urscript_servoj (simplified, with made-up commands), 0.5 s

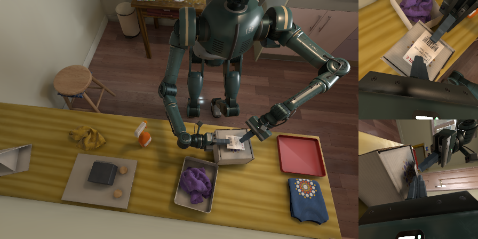R joints 41 18 -30 65 110 -75 10, 544 -28 151, -2 98 -18, -1 18 98, 0. L joints 88 39 -100 98 88 -40 -1, 537 50 153, 32 -55 -77, -86 -51 1, 0. Torso joints 242. Base. Camera 817 -256 979, -43 0 -90, 1 100 0
right: servoj([0.7219, 0.3148, -0.5306, 1.1422, 1.9163, -1.3021, 0.1679])
right: rq_move(255)
left: servoj([1.5330, 0.6786, -1.7417, 1.7048, 1.5334, -0.6898, -0.0131])
left: rq_move(255)
set_torso([0.242])
set_base([0.000, 0.000, 0.0000])

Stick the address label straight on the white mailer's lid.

right: servoj([0.7279, 0.3168, -0.5404, 1.1279, 1.9006, -1.3051, 0.1617])
left: servoj([1.4969, 0.6440, -1.7822, 1.6637, 1.4886, -0.6275, 0.0015])
left: rq_move(247)
set_base([0.000, 0.000, 0.0001])
